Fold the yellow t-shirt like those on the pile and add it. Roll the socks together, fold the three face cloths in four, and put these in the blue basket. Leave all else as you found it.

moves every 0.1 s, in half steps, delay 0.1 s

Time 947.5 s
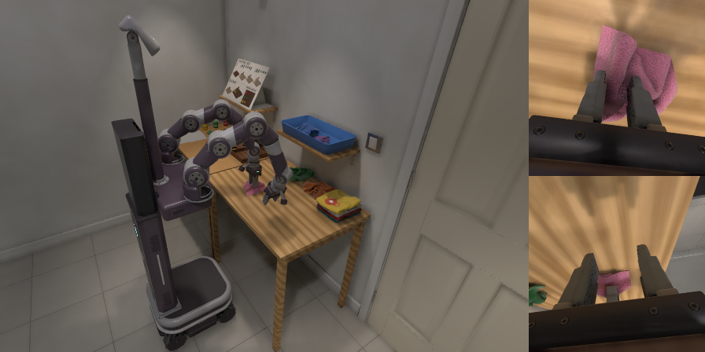C531 R511718553475589539415500447049e493605525 L491729610500600500447500585043e450616604

L498492500
L496478500
L494460501500504498500
L492434501500508498500
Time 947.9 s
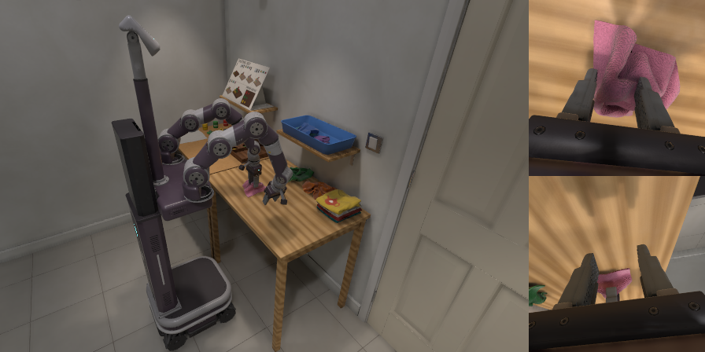C531 R511718553475589539415500447049e493605525 L491726610500600500447500585047e449614604

L488416505500512500500
L485430510500518500500
L483454512500522500500
L478470518500526500500
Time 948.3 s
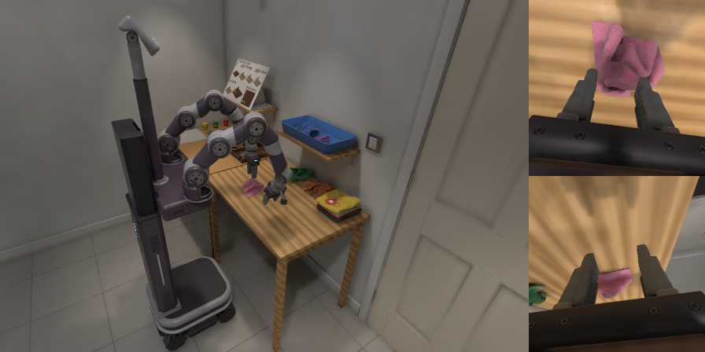C531 R511717553475589539415500447049e493605525 L488711611501600500457500590047e442604604

L472478525500528500500
L467480531500530500500
L462482540502530500500
L456486547502530498500
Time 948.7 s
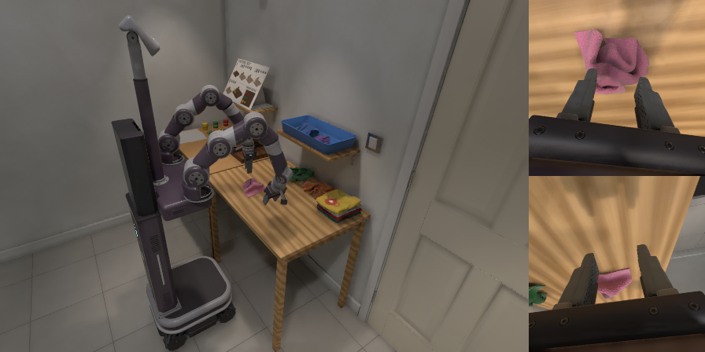C531 R511718553475589539415500447049e493605525 L482706617501600500478500597047e437598607

L451488553500530498500
L446488560500530500500
L440490564500530500500
L437494571500530500500
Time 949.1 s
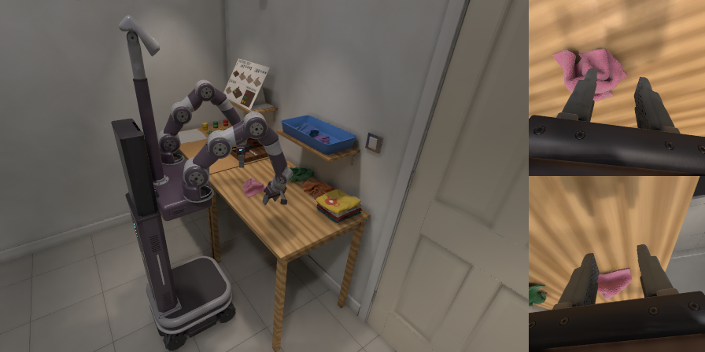C531 R511718553475589539415500447049e493605525 L472704629503600499501501600047e430594612

L435496573502530500500
L448496559502522500500
L464498540502514500500
L482498520
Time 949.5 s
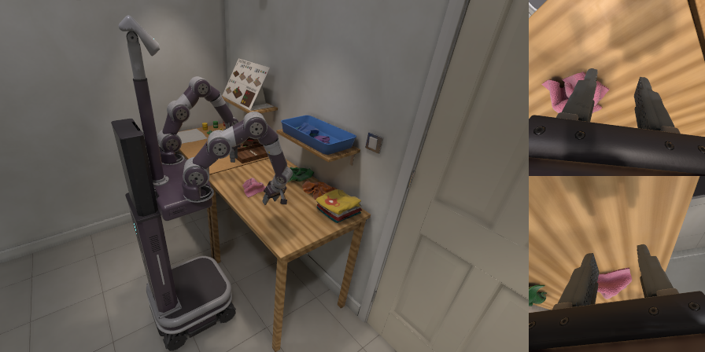C531 R511717553475589539415500447049e493605525 L460703643504600499520500598047e422592620

hold
hold
L498500500500500500500
hold
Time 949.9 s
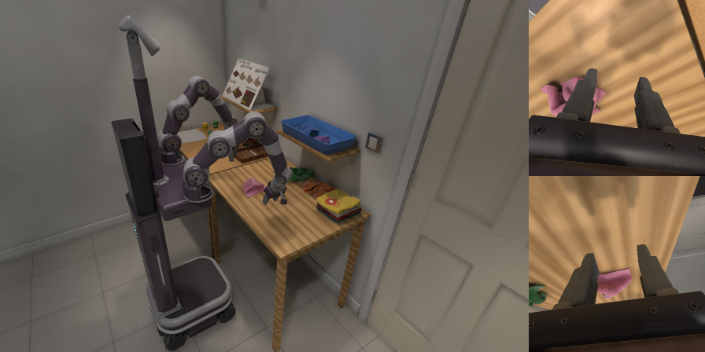C531 R511718553475589539415500447049e493605525 L459703644503600499522500598047e421591621

hold
R491500511498500498500
R482500526494500497497
R469502549489500491500
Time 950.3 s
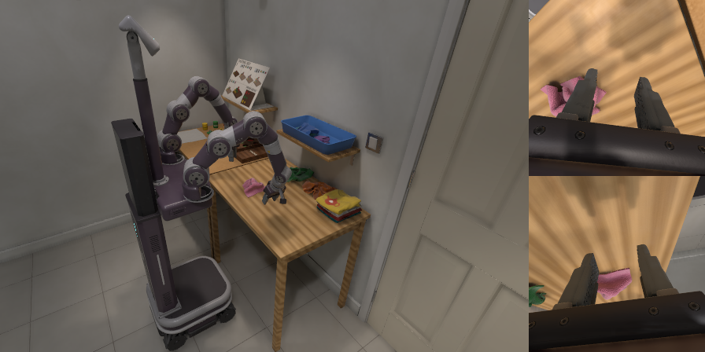C531 R510718555476589538415500447049e492605526 L459703644503600499522500598047e421591621

R458504564485500489496
R455506571483500488500
R455508571483498488500
R455510569483498490500
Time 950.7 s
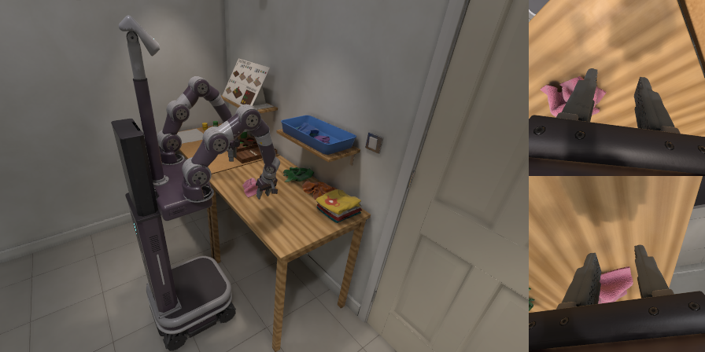C531 R502719569483595527416500446043e486602539 L458703645503600499522500598047e421591621

R457512569483500490500
R457518569483500490500
R456522567485500489500
R456526567487500491500
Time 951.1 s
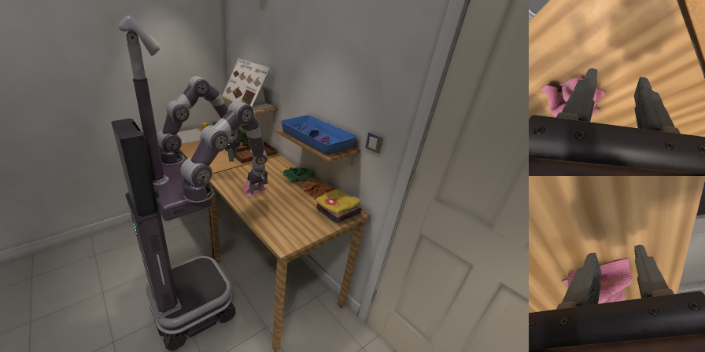C531 R492723584491599513416499446043e477603555 L459703645503600499522500598047e421591621

R460530562487500491500
R471526547489500493500
R481518530493500495500
R489508513
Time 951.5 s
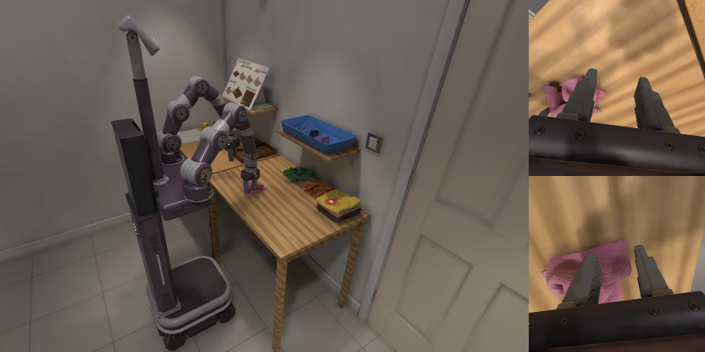C531 R485729596497600503416499446043e470608568 L458704645503600499522500598047e421591621

hold
hold
hold
hold
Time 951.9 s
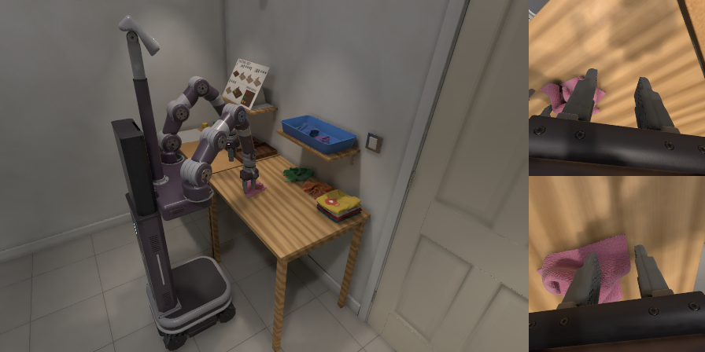C531 R484730597498600503416500446043e468610570 L458703645503600499522500598047e421591621

hold
R500498496
hold
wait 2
R500506500502502498500
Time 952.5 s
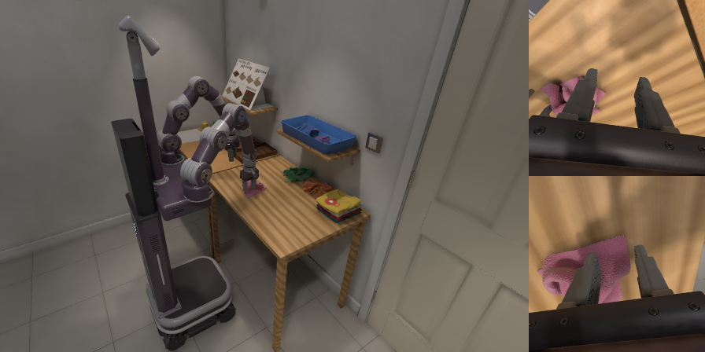C531 R484730597498600503416500446043e468610570 L458704645503600499522500598047e421591621

R500516502
R500528502504500496500
R500536502505500491500
R500530502
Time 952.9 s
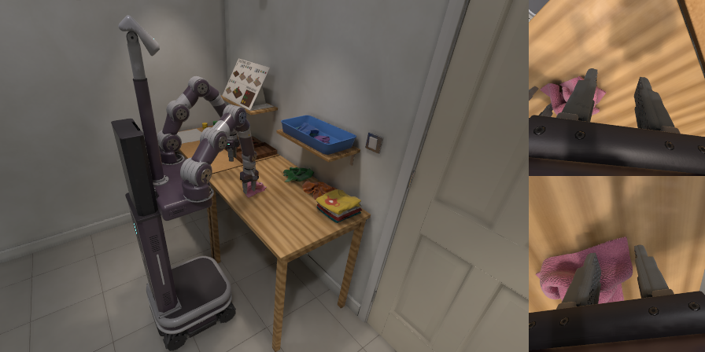C531 R485734597500600504416502446043e469612572 L458704645503600499522500598047e421591621

R498520500
R500508498
hold
hold
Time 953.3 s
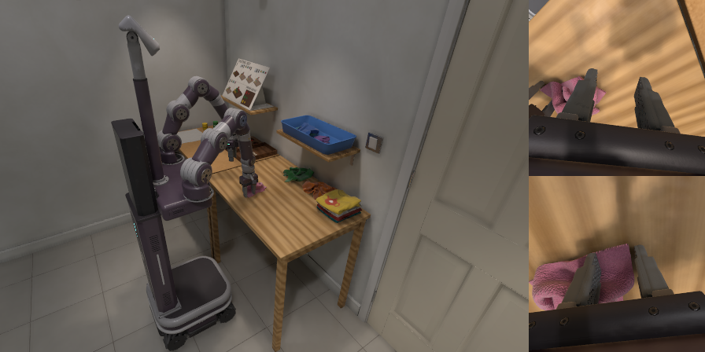C531 R485739598502600506416505447043e470616574 L458704645503600499522500598047e421591621

hold
R498500498
R498502500
R500502500
R500502498
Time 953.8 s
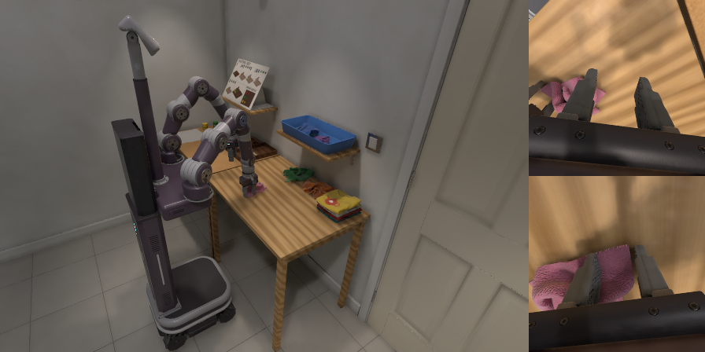C531 R485739598502600506416505447043e470616574 L458704645503600499522500598047e421591621

R500502498
R500504498
hold
hold
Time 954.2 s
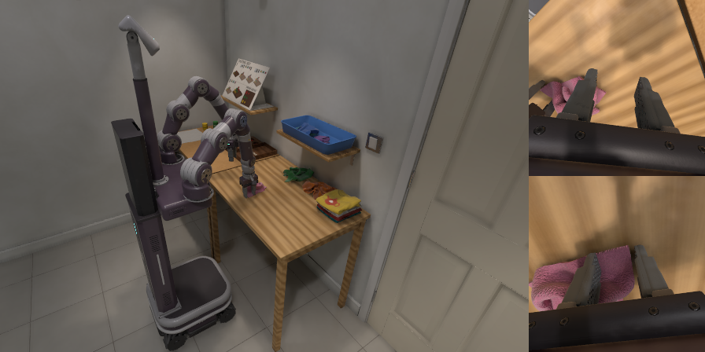C531 R485740598502600506416505446043e470617574 L458703645503600499522500598047e421591621

L500498498
hold
R500502498500500500495
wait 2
R498504498
R498502498500500500497
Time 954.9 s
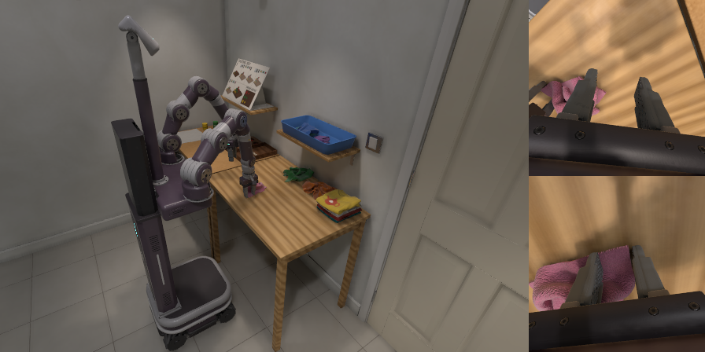C531 R485740598503600506416505447038e470617574 L458703645503600499522500598047e421591621

hold
hold
hold
R500504500500500500496
hold
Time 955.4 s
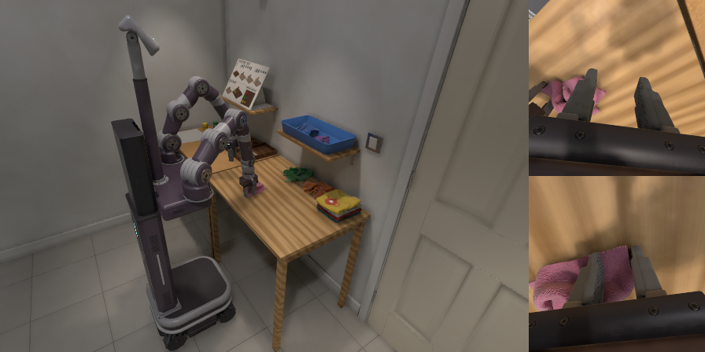C531 R485740598503600506416505447035e470617574 L458703645503600499522500598047e421591621

R500502498
hold
R500502498500500500497
hold
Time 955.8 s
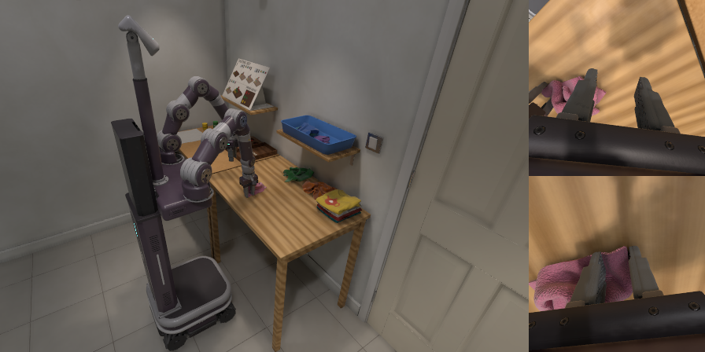C531 R485740598503600506416506447028e470617574 L458703645503600499522500598047e421591621

R498502498
hold
R498502498500500502497
R498504498
hold
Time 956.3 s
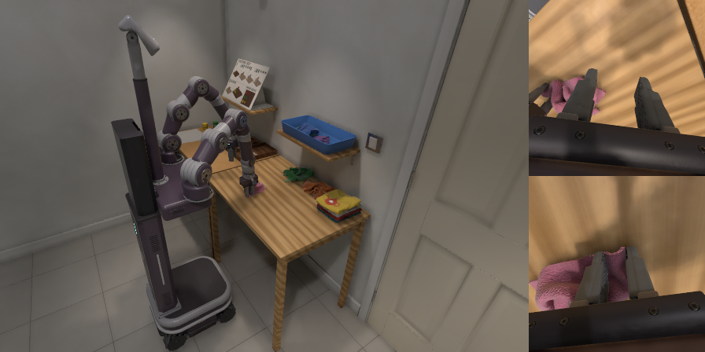C531 R485740598503600506415505447025e470617574 L458703645503600499522500598047e421591621

R498502498
R498502498498500500497
hold
hold
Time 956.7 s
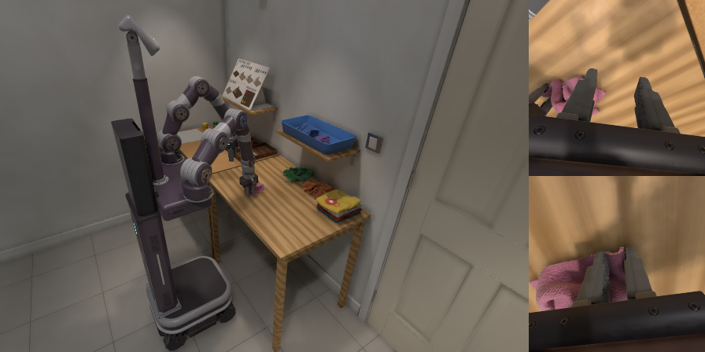C531 R485740598503600506415505447023e470617574 L458703645503600499522500598047e421591621

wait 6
R498504496
hold
R498502496
hold
hold
hold
hold
R498504498
hold
R498502496
hold
hold
hold
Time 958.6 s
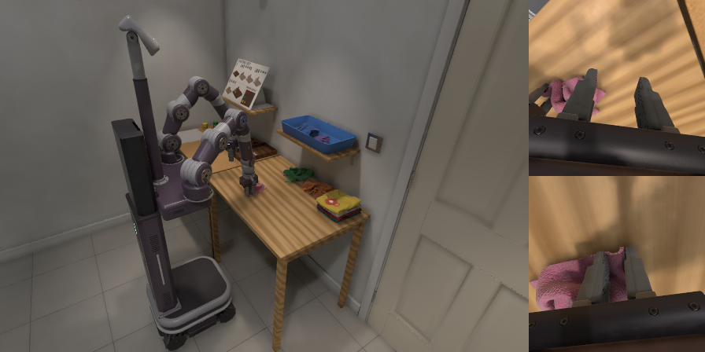C531 R485740598503600506415506447023e470617574 L458703645503600499522500598047e421591621

hold
R498504498
hold
hold
R498502496
hold
hold
R498504498
hold
R498502496
hold
hold
hold
R498504498
hold
R498502498
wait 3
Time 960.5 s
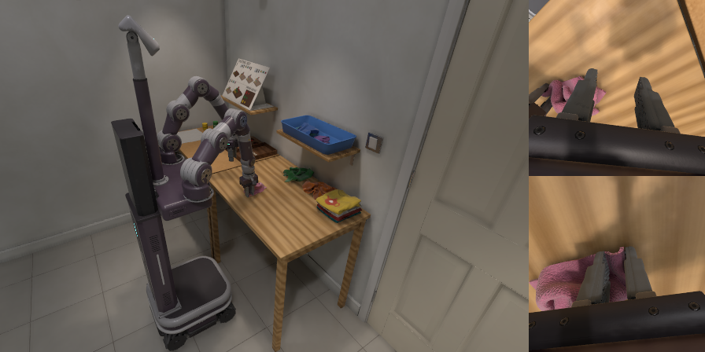C531 R485740598503600506415505447023e470617574 L458703645503600499522500598047e421591621

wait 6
R498504498
hold
R498502498
R498502498500498502496
hold
R498504496500500500500
hold
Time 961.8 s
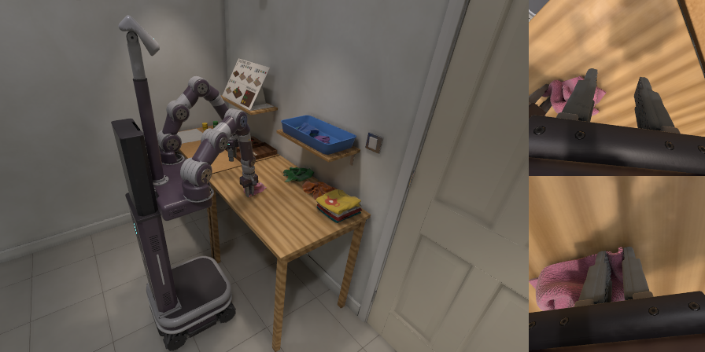C531 R485740598503600506416505446019e470617574 L458703645503600499522500598047e421591621

R498502496498500500497
hold
R498504498500500502500
hold
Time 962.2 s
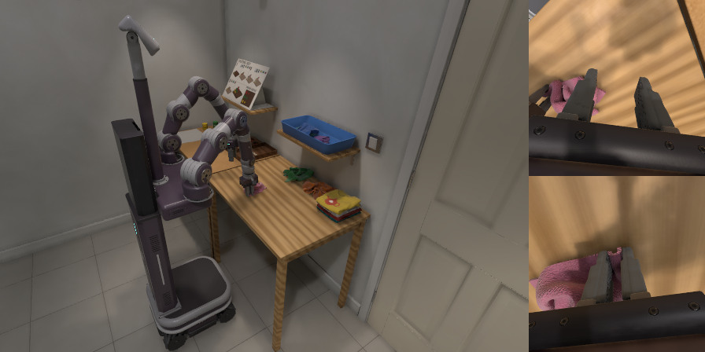C531 R485740598503600506416506446016e470617574 L458703645503600499522500598047e421591621

R498502496500500500497
R498502496498500500497
R498504496498500502497
hold
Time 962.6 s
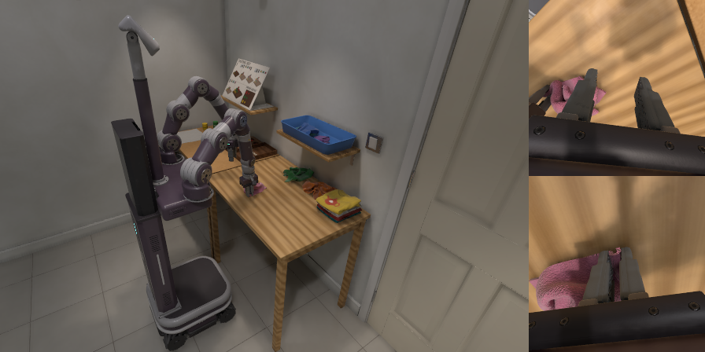C531 R485740598503600506416505447011e470617574 L458703645503600499522500598047e421591621

R498502498500500500497
hold
R498504496500500500495
hold
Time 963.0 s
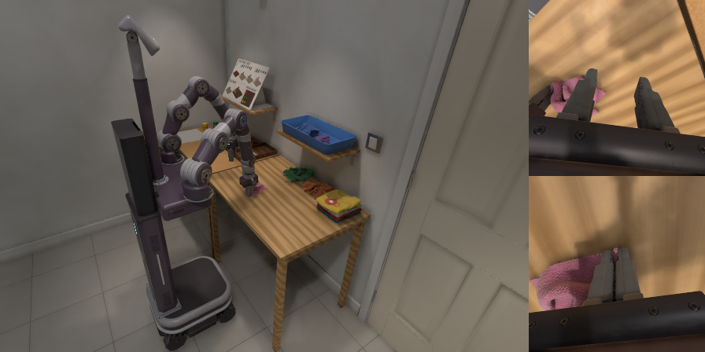C531 R485740598503600506416506447004e470617574 L458703645503600499522500598047e421591621

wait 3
R498502496
hold
hold
R498504498
hold
hold
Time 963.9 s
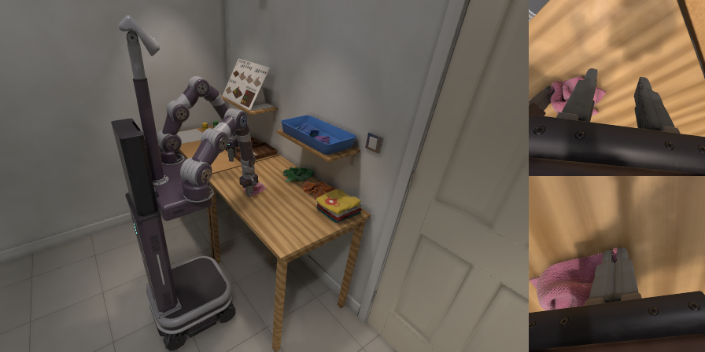C531 R485740598503600506416506447004e470617574 L458703645503600499522500598047e421591621

R499492492
R501484486498500502500
R508478475496500504500
R515476464
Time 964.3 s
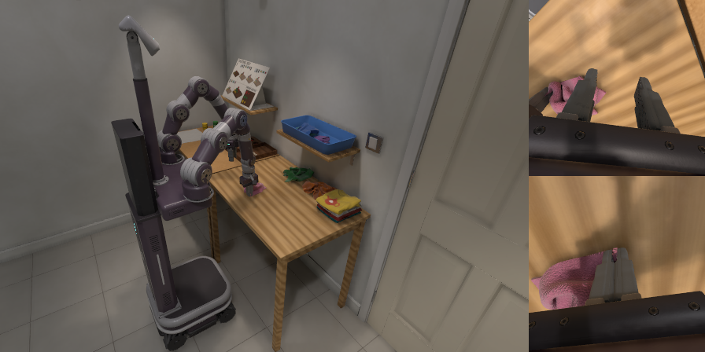C531 R485738597502600505416505447004e470615573 L458704645503600499522500598047e421591621

R522478456498500502500
R525484449498500504500
R529490447496500504500
R529494445
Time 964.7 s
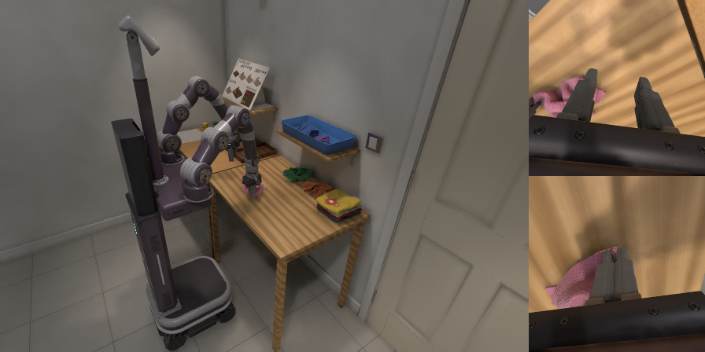C531 R489734588499600504416501446004e474611567 L458703645503600499522500598047e421591621

R527498447
R527502449498500500500
R527508449
R523512451
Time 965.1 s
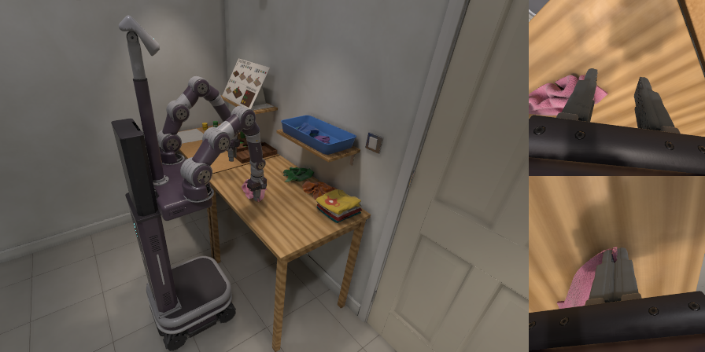C531 R496733577498600503416500446004e480610560 L458703645503600499522500598047e421591621

R516510462
R512508475
R505504487
R500500496
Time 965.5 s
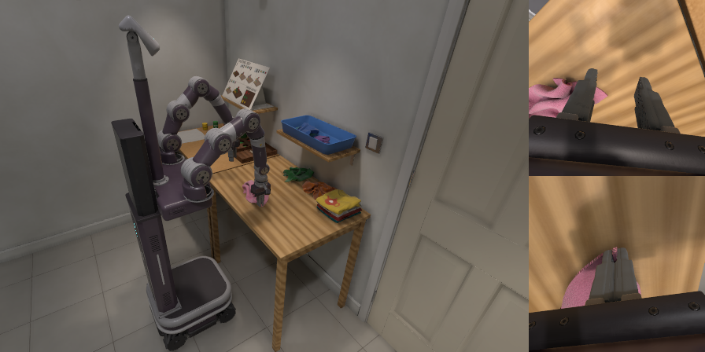C531 R500736569497600503416499446004e485612555 L459703644503600499522500598047e421591621

hold
hold
R499486494
R503472488
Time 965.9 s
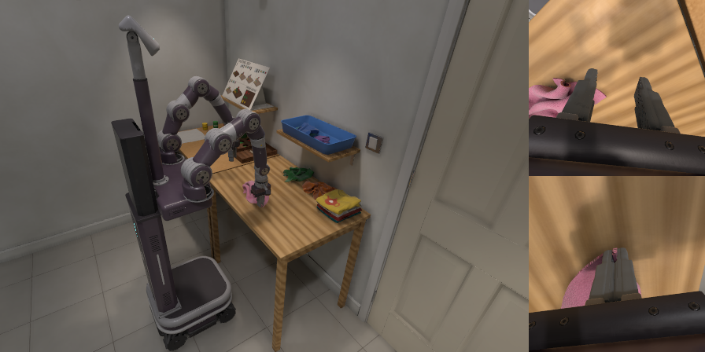C531 R500736568498600503416499446004e485612555 L459703645503600499522500598047e421591621

R504460476
R505456467
R502468462500502500500
R500488460500504500500
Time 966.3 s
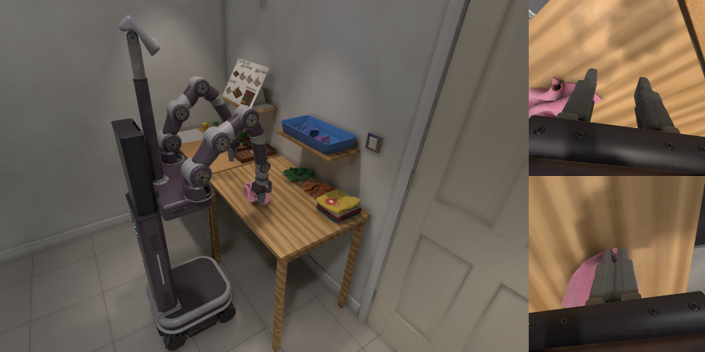C531 R501728564498600503416500446004e483605549 L458703645503600499522500598047e421591621

R498508456500508500500
R495524454498512500500
R494526464498510498500
R493522475500506498500
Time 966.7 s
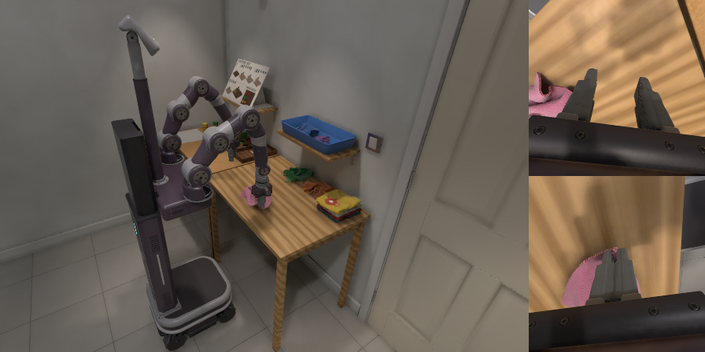C531 R501729555498600503413500451004e485605544 L459703645503600499522500598047e421591621

R495512486500504500500
hold
hold
hold
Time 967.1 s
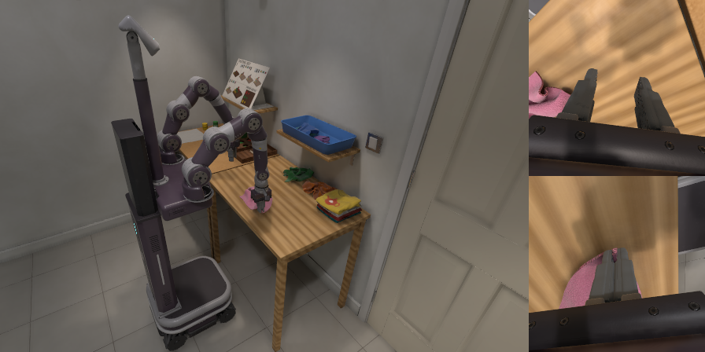C531 R500732552498600503411500454004e487607543 L459703644503600499522500598047e421591621

hold
hold
R498500500
hold
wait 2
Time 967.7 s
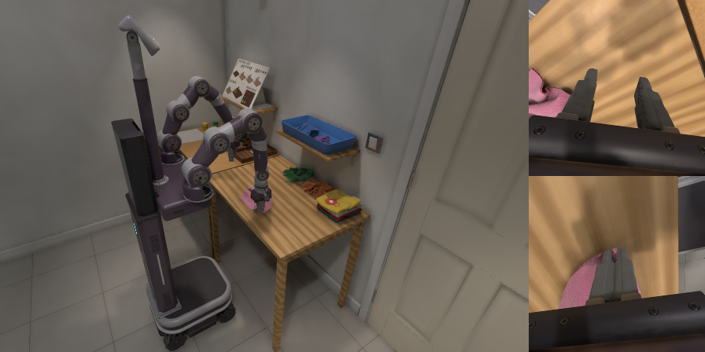C531 R500733552498600503411500454004e487607543 L459703644503600499522500598047e421591621

L499500488500506500500
L502504476500512500500
R498498498 L504508459500520500500
L507512445500526500500
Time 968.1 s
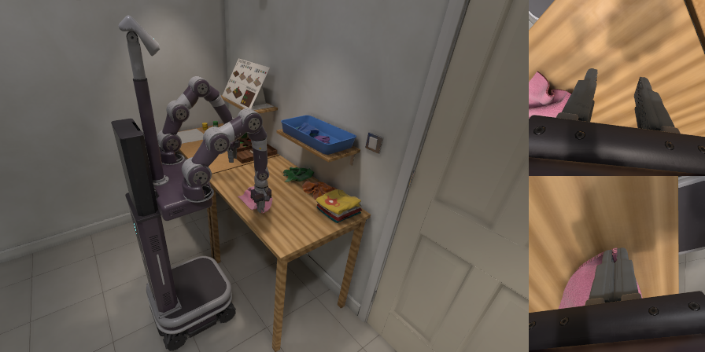C531 R500733552498600503411500454004e487607543 L459704641503600499528500596047e422591620

L510516439500528500500
L510520437500530500497
L512522437500530500500
L514524438498530498500
